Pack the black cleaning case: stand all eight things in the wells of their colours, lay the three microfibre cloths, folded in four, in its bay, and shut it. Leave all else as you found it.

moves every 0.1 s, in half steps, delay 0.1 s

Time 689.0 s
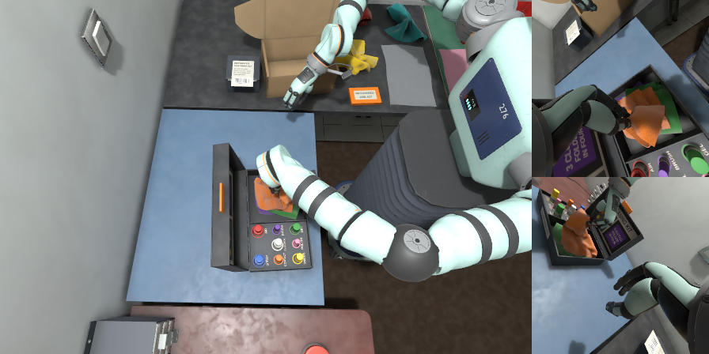C567 R523679381489599492419486443023t513522604i518557605m504556605e583622460 L507688316511592463525462411000t512467604i519459605m504466603e559622264

L502514516490498499500
L502516518489498497500
L500518520487498496500
L502520518487498496500
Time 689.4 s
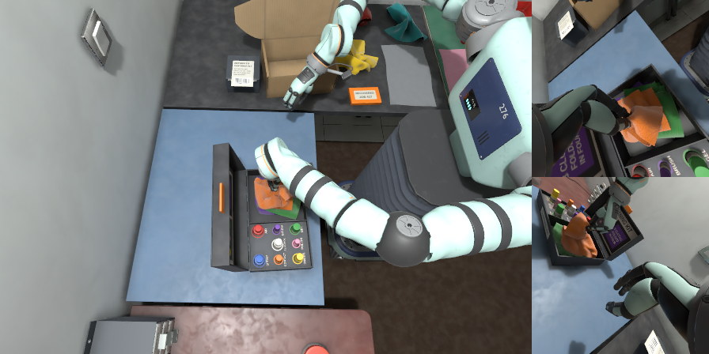C567 R523679381489599492419486443023t513522604i518557605m504556605e583622460 L507691320514589457526455415000t512467604i519459605m504466603e557623270

L502520516489498497500
L502518516489498497500
L503518514489498497500
L503520511490500499500
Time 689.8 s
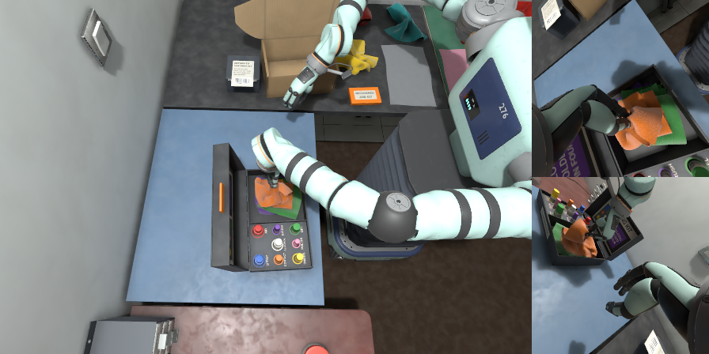C567 R523679381489599492419486443023t513522604i518557605m504556605e583622460 L507695324517584449526446420000t512467604i519459605m504466603e556626281

L502520510490500499500
L502520510490500499500
L503518508490500499500
L504514507491502497500
